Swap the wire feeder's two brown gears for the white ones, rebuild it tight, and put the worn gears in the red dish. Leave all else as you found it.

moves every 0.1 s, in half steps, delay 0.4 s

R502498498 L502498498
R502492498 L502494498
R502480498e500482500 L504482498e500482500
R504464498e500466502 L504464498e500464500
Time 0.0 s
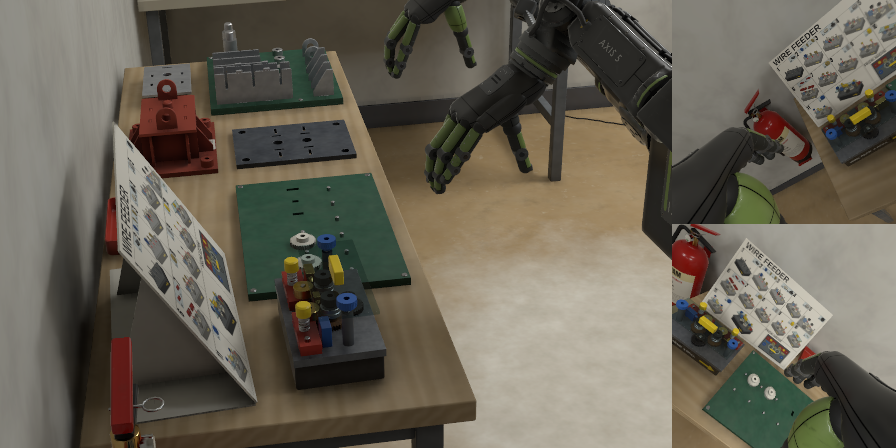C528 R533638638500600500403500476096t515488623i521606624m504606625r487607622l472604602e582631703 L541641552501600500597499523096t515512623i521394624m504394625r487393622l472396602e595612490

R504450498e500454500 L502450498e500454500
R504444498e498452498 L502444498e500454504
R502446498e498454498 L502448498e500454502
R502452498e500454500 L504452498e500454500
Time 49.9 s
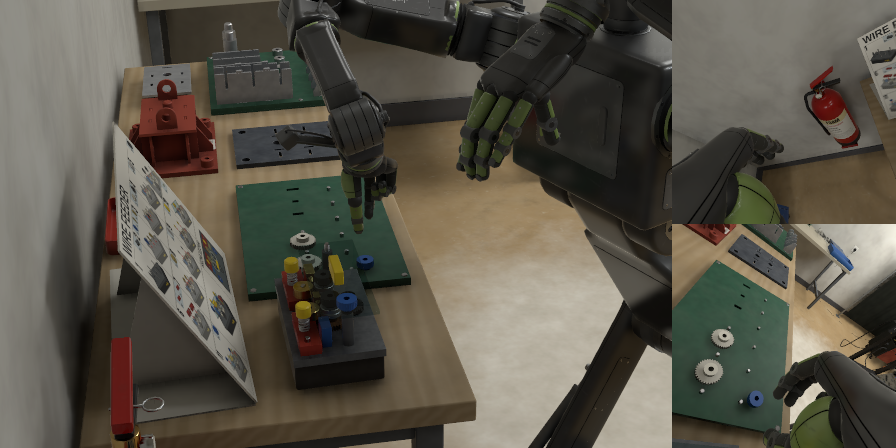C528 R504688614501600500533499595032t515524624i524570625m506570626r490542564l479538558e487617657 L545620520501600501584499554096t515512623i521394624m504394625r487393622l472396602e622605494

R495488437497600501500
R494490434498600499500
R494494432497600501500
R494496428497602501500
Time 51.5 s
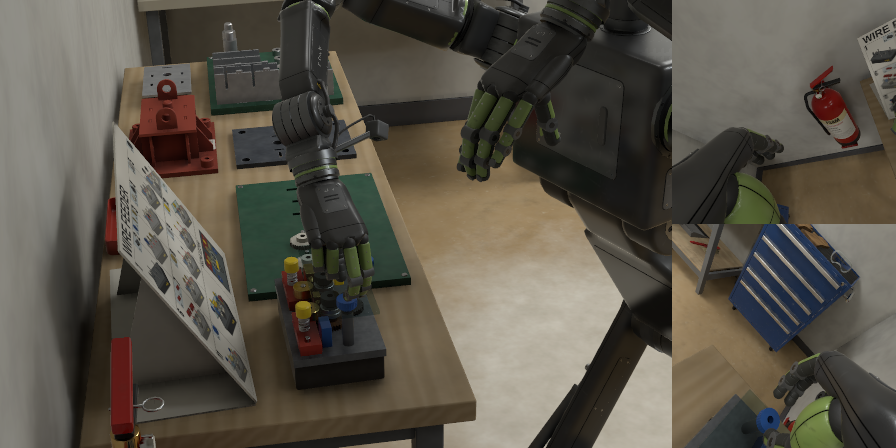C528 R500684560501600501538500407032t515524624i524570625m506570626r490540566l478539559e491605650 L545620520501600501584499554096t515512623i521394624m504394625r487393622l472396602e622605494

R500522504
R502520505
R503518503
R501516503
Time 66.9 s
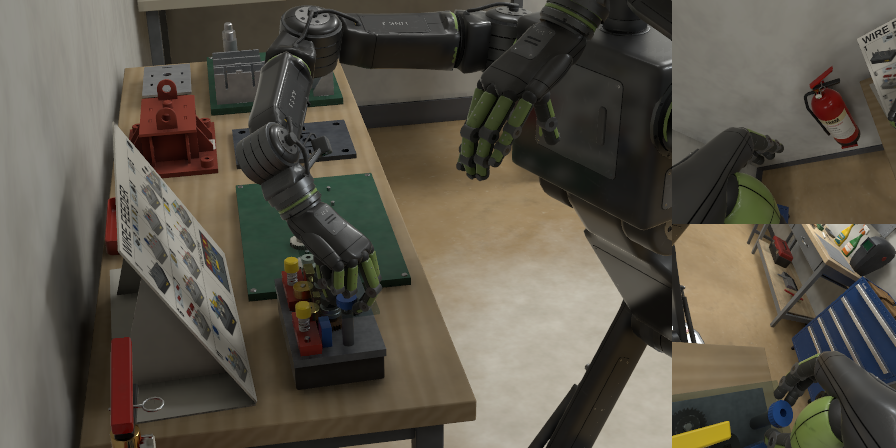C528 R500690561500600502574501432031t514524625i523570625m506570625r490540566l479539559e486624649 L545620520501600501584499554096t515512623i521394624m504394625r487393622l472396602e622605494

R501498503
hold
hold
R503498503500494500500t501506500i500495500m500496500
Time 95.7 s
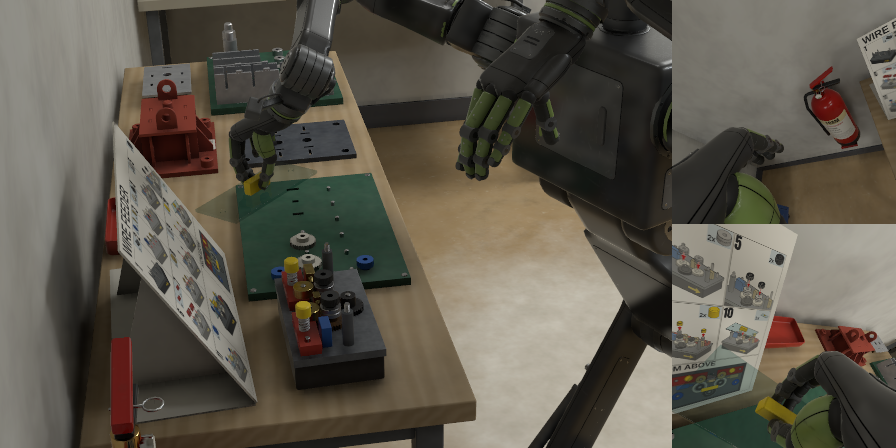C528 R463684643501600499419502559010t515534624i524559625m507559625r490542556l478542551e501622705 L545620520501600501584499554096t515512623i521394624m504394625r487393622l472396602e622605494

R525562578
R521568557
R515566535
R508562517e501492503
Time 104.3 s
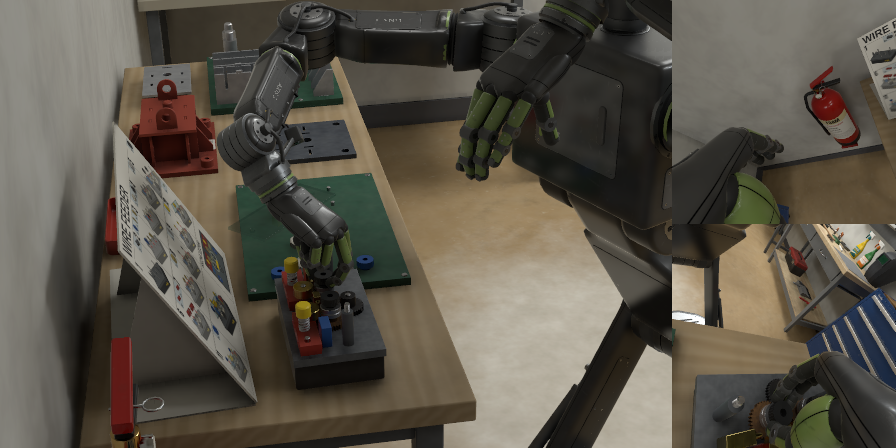C528 R490697588500600499597500475018t516531624i524564625m506564625r490541557l479541552e484634661 L545620520501600501584499554096t515512623i521394624m504394625r487393622l472396602e622605494

R500496500501384503500t500518494i499491497m500492497r500502499e523454423
R500496500501382503500t500520493m500491497e525444432
R500496500501382503500i498490497e525442448
R500496500501382503500t500520493i498491497e521448468
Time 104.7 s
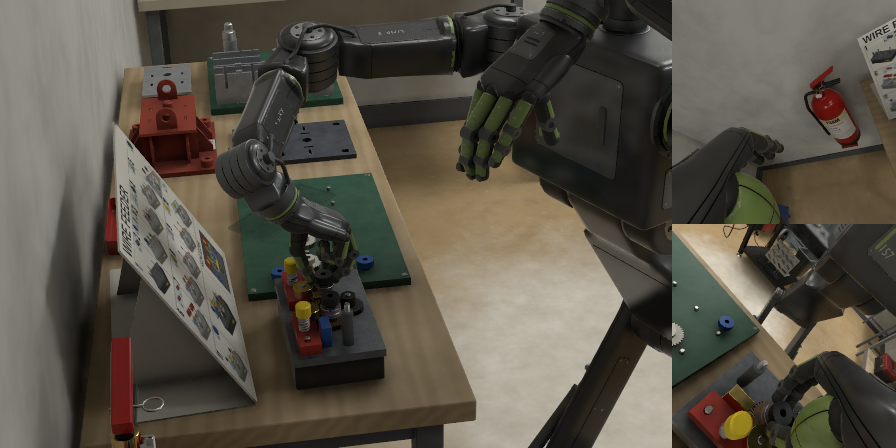C528 R490697588501600498582500557018t516531624i524564625m506564625r490542556l478542551e486633642 L545620520501600501584499554096t515512623i521394624m504394625r487393622l472396602e622605494

R499496502501382503500
R499496502500384500500
R499496502500384500500t500518494
R499496502499382502500
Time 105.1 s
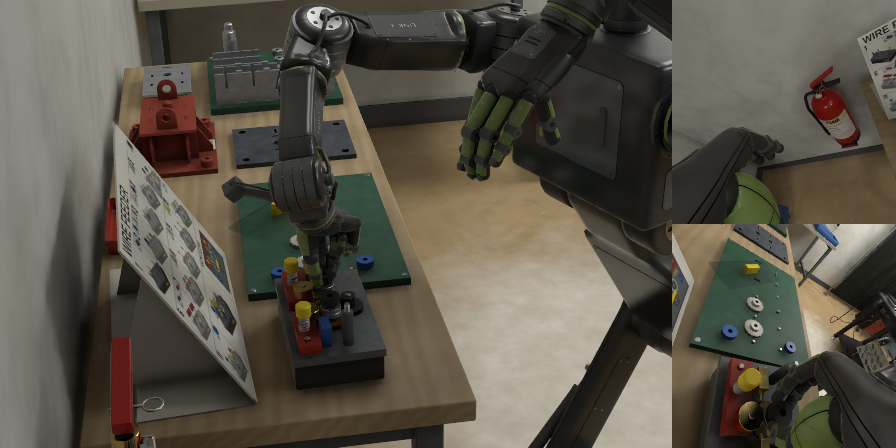C528 R490698587501600499508501600018t516532624i524564625m506564625r490543556l478542551e491622631 L545620520501600501584499554096t515512623i521394624m504394625r487393622l472396602e622605494

R501496503499384502500
R502496501500384500500
R500496500500384500500
R499496502499382502500
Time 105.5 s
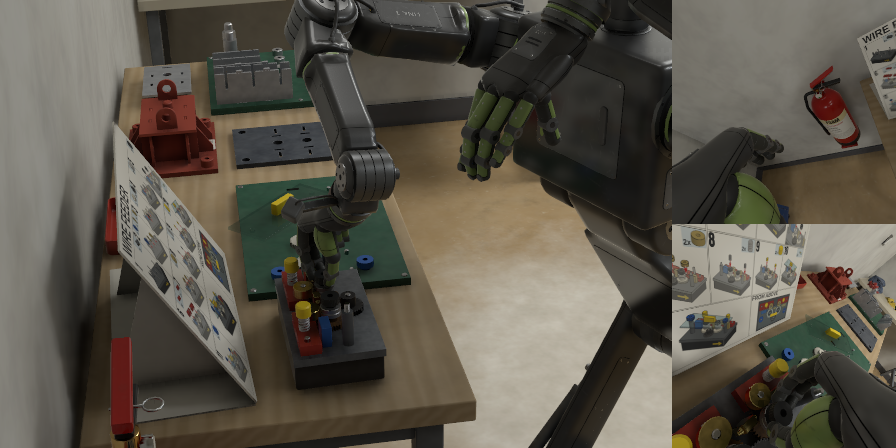C528 R490698587501600500429501571018t515531624i524563625m506564625r490543556l478542551e491615635 L545620520501600501584499554096t515512623i521394624m504394625r487393622l472396602e622605494

R501496503499384502500i499493498m500492497
R501498503500386500500e492520623
R501498503500390500500
R501496503498398499500
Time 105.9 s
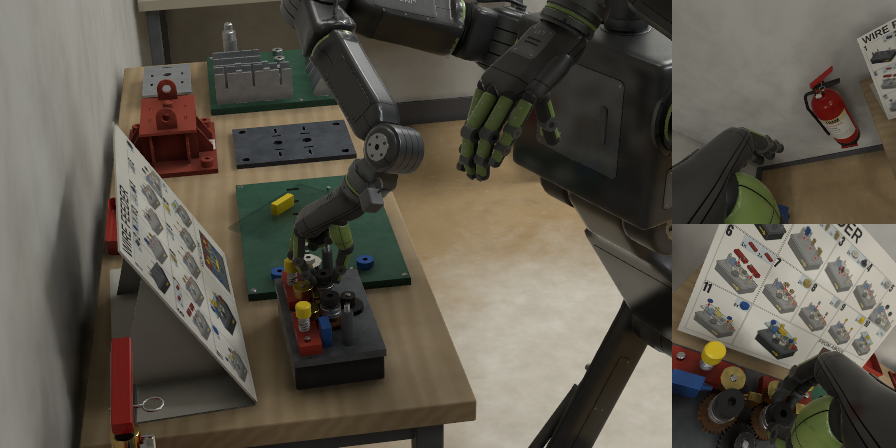C528 R491698588501600501400501492018t515531624i524562625m506563625r490543556l478542551e489611651 L545620520501600501584499554096t515512623i521394624m504394625r487393622l472396602e622605494

R501498503498410499500t501517495m500493497
R501498503498424499500e514474528
R500496500498454499500i499494498
Rt500516495
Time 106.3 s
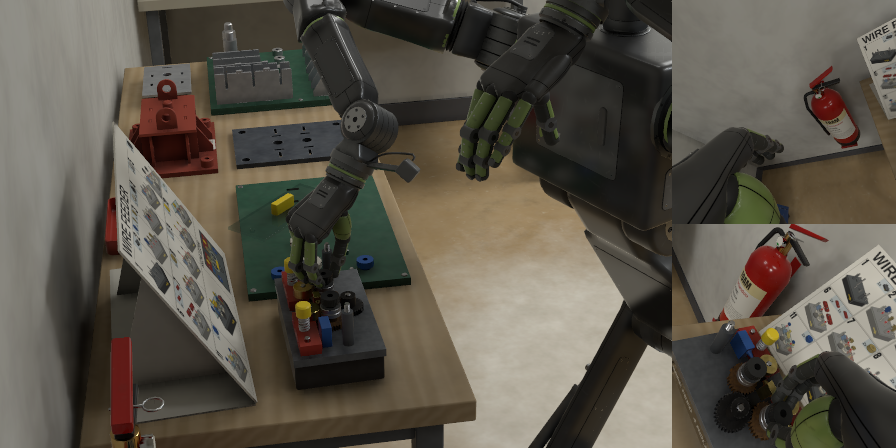C528 R492697588501600501437502422018t515531624i524563625m506564625r490543556l478542551e489614673 L545620520501600501584499554096t515512623i521394624m504394625r487393622l472396602e622605494

hold
hold
R500498500500508500500t500512497i499496499m500495498e495518507
R502498501500522500500t500503499i500499499m500499499e490538513
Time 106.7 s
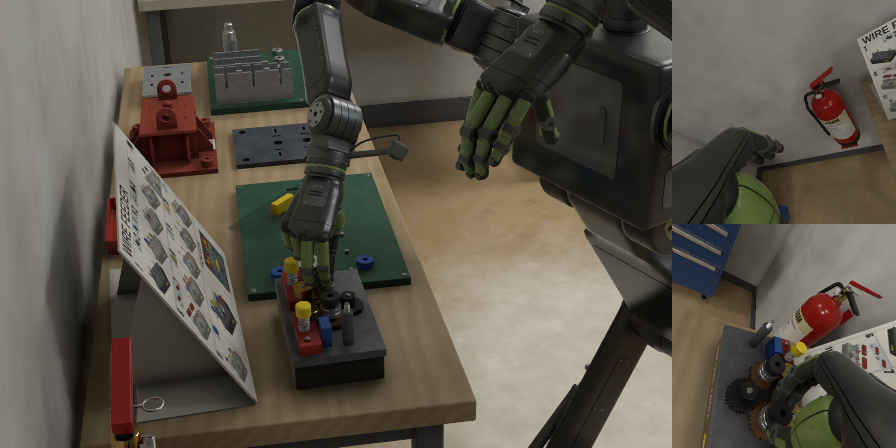C528 R492697588501600500469501405018t516531624i524563625m506564625r490543556l478542551e491610677 L545620520501600501584499554096t515512623i521394624m504394625r487393622l472396602e622605494

R503500499500554500500t500499500i500501500m500501500e482566505
R500500500500584500500t500497500i500503500m500503500e478564480
R500498500500602500500t501496500i500505500m500504500
R501496498500614500500i500504500
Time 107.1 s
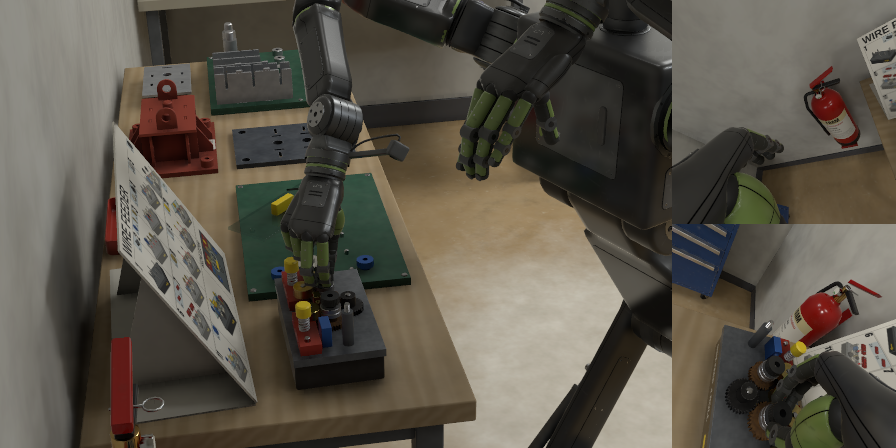C528 R492697588501600500463501407019t515530624i524563625m506564625r490543556l478542551e490614678 L545620520501600501584499554096t515512623i521394624m504394625r487393622l472396602e622605494

R501498498499618502500t500497500r500499502l500499501
R501498498501618503500r500496503l500499504e499498377
R500498500502616501500r500499505l500499503e508496386
R499498502502618501500i499501501r500499503l501499505e516490398
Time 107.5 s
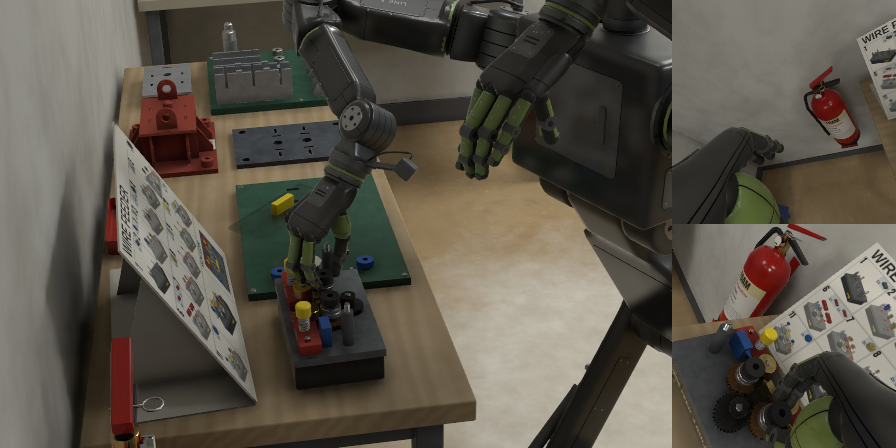C528 R491697588502600500412502453027t515526624i524568625m506568625r490543556l478542551e486622667 L545620520501600501584499554096t515512623i521394624m504394625r487393622l472396602e622605494

R501500507503618499500r500500502e523482407
R498498510503618499500m499503501r500500502l500500502
R497498507500618500500r500500502l500500502
R499500506500616500500r500500502
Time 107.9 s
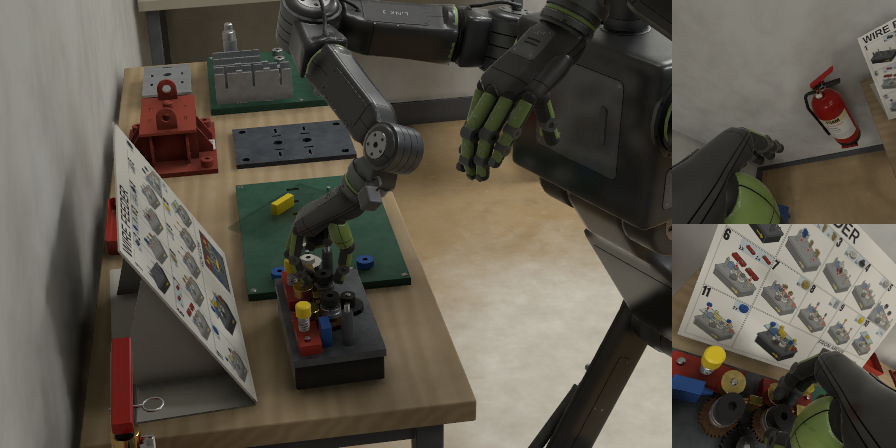C528 R490697586501600499406501535029t515524624i524569625m507567624r490541560l478540555e487622644 L545620519501600501584499554096t515512623i521394624m504394625r487393622l472396602e622605494

R500498504500614500500r500500502
R501498503498614499500r500500502l501500501
R501500503498614499500r500500502e496520505
R499498506500616500500r500500502
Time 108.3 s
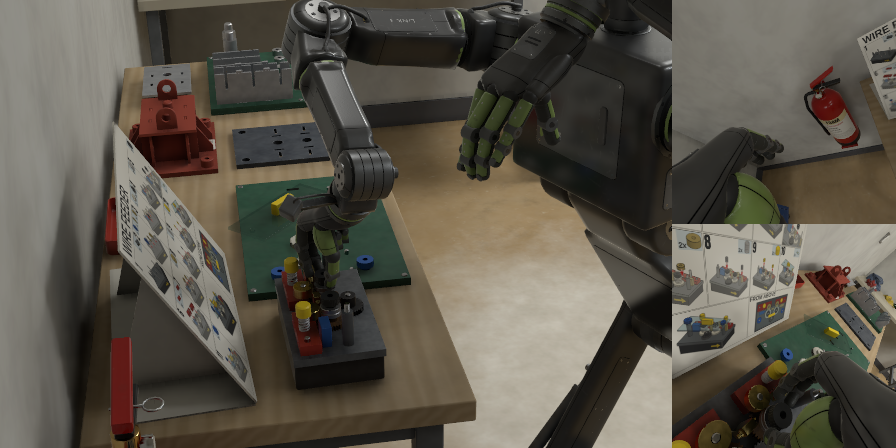C528 R490697588501600500467501594030t515524624i523569626m506570625r490541563l478540558e489625634 L545620520501600501584499554096t515512623i521394624m504394625r487393622l472396602e622605494

R501498507500614500500l500499501
R501498507498616499500
R501498507498616499500
R502500505498616499500
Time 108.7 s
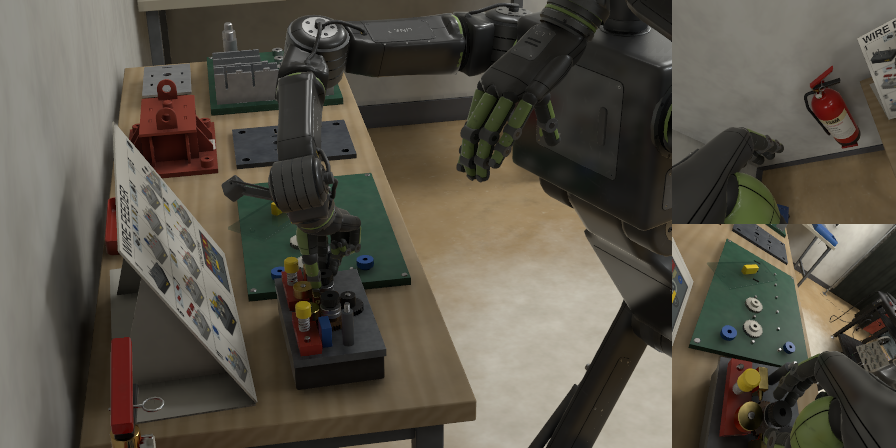C528 R490697587500600499549500587030t515524624i523569626m506570625r490541565l479540559e488629635 L545620519501600501584499554096t515512623i521394624m504394625r487393622l472396602e622605494

R503498503497616501500
R503498503497614501500e496492601
R503498503497614501500
R503498503498614499500
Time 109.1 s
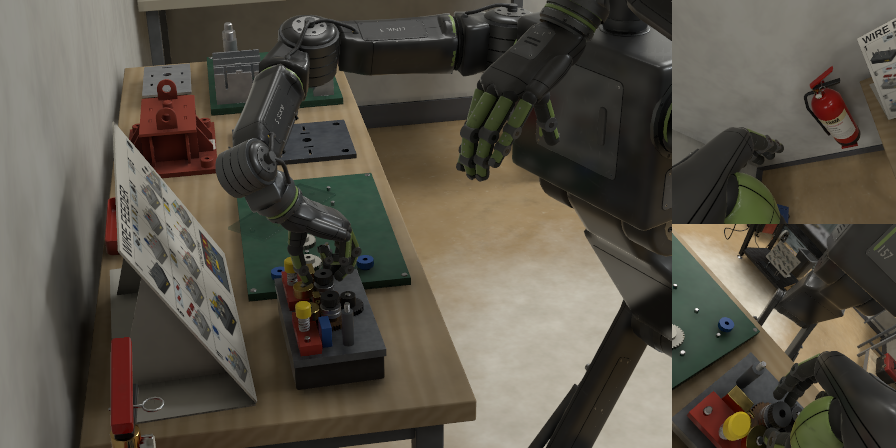C528 R490697588500600500598500519030t515524624i523569626m506570625r490541566l478539560e485632649 L545620520501600501584499554096t515512623i521394624m504394625r487393622l472396602e622605494

R504498502498608499500
R504498500497598501500e518462564
R506496501497582501500
R506494501497548501500
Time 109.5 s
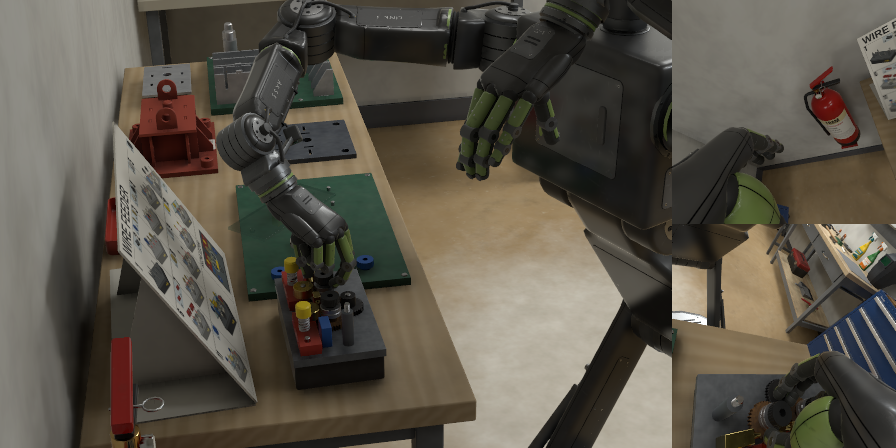C528 R490697588500600500579500439030t515524624i523569626m506570625r490541566l478539560e485630671 L545620520501600501584499554096t515512623i521394624m504394625r487393622l472396602e622605494

hold
hold
hold
R502500501500496500500t500505500i500494500m500495500
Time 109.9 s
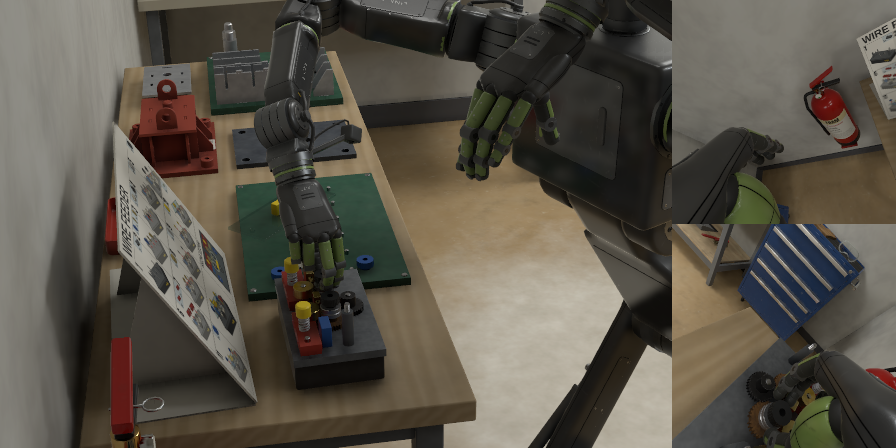C528 R491696588501600500533499405030t515524624i523569626m506570625r490541566l478539560e488622680 L545620520501600501584499554096t515512623i521394624m504394625r487393622l472396602e622605494

R504500502500490500500
R502498501500480500500t500505500m500495500
R501498503500470500500t500505499i500497499m500498499
R501498503500450500500t501515495i499492497m500493497r500500498l501501498
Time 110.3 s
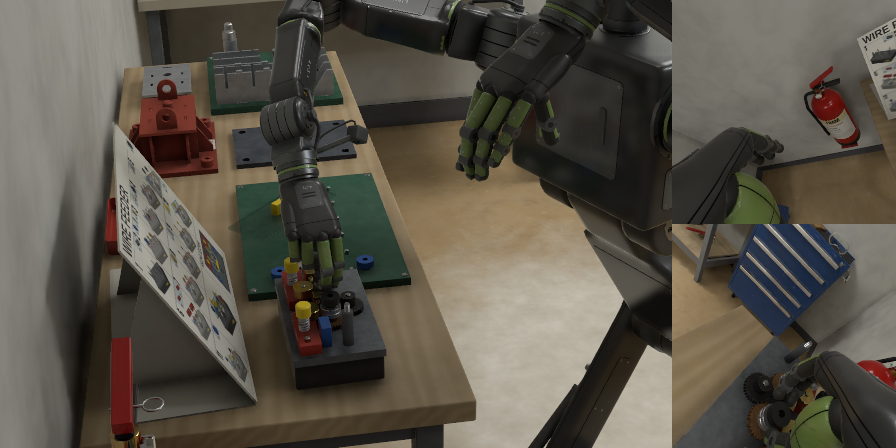C528 R491697588501600500533499406029t515525625i524568626m506569625r490541566l478539560e488622680 L545620520501600501584499554096t515512623i521394624m504394625r487393622l472396602e622605494

R499500502501432503500t502524491i498488496m500489495r500500497
R499498502502410501500m500489495l501500497
R499498502500392500500t500521492i498488496m500488495r500500497l501500497
R500498500500382500500t500520493r500500497
